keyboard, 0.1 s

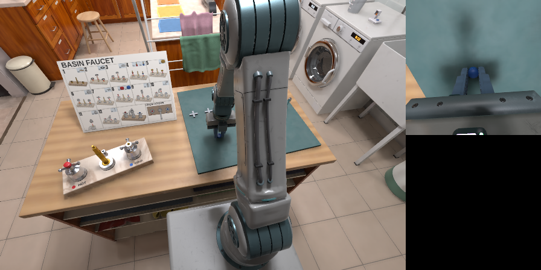R 69 648 480, 0 100 0, 99 0 13, 19. Base. Camera 681, 0 81 59, 100 0 0

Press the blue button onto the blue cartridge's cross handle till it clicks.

> a6 r18 s3 q1 x18
